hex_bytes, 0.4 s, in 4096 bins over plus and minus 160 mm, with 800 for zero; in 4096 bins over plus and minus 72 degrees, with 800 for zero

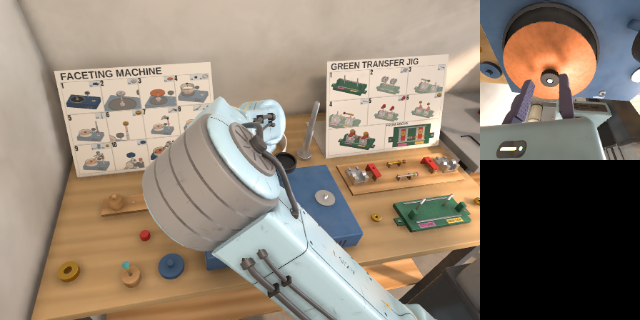R 52 554 460, 0 100 0, 86 0 51, 42. Base. Camera 690, 3 71 70, 100 -4 0

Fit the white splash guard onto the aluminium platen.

AE6A1F7EE80A8045C1D22800800800
